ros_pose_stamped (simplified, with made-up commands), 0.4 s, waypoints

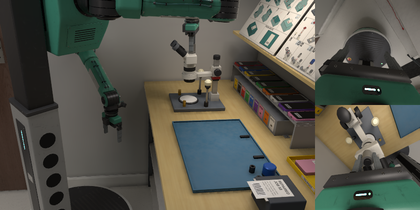R 616 -159 1098, 4 -3 -100, -86 -52 -2, 31. L 269 46 651, 0 0 -100, 0 -100 0, 110. Base. Camera -518 -1132 1494, 62 66 -43, 73 -68 2
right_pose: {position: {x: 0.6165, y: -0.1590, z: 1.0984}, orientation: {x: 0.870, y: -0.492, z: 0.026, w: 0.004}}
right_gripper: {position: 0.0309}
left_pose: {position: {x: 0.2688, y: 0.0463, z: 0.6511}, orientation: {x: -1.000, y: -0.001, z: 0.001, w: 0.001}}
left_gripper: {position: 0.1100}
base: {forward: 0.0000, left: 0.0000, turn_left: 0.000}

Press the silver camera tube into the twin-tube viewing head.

right_pose: {position: {x: 0.6168, y: -0.1584, z: 1.0994}, orientation: {x: 0.870, y: -0.492, z: 0.025, w: 0.004}}
right_gripper: {position: 0.0428}
left_pose: {position: {x: 0.2690, y: 0.0464, z: 0.6508}, orientation: {x: -1.000, y: -0.001, z: 0.002, w: 0.000}}
base: {forward: 0.0002, left: -0.0001, turn_left: 0.000}
